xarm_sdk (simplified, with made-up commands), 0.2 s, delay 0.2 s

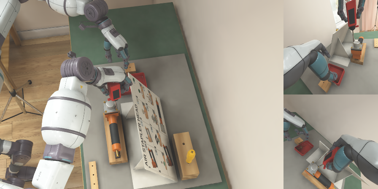R 699 132 322, 3 -2 -100, 91 41 2, 36, tips 21 29 153, 31 84 155, 6 86 154. L 690 354 191, 7 -35 -93, -84 49 -24, 48, tips 22 -11 153, 22 -104 155, 9 -54 93. Base. Camera 816 -545 1465, -1 50 -87, 100 4 2
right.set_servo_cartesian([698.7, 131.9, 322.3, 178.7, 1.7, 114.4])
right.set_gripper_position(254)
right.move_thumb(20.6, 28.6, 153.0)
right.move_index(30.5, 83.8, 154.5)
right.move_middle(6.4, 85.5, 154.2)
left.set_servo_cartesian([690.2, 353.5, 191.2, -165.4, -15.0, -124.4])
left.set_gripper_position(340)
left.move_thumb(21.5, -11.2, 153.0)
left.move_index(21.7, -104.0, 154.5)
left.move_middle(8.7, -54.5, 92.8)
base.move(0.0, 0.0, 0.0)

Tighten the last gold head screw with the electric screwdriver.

right.set_servo_cartesian([698.7, 132.0, 316.4, 178.8, 1.7, 114.4])
right.set_gripper_position(147)
right.move_thumb(23.1, 66.5, 140.2)
right.move_index(28.9, 58.7, 145.6)
right.move_middle(6.6, 71.6, 149.1)
left.set_servo_cartesian([690.0, 353.4, 190.9, -165.4, -14.9, -124.3])
left.set_gripper_position(337)
left.move_thumb(21.5, -10.7, 153.0)
left.move_index(21.8, -103.9, 154.5)
left.move_middle(8.8, -54.5, 92.3)
base.move(0.1, 0.0, 0.0)
